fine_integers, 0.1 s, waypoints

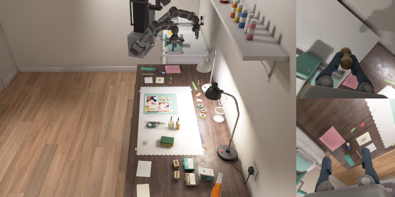R 310 35 1051, 0 0 -100, 0 -100 0, 72. L 421 506 996, 13 10 -99, 65 -76 0, 13. Base. Camera 913 -2151 2180, -29 74 -61, 93 36 -1
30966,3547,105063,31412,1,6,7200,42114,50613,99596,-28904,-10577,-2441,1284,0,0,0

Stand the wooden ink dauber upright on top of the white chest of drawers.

30963,3546,105060,31410,0,-2,7200,42488,51893,91419,-28892,-10516,-2530,49,0,-17,-8
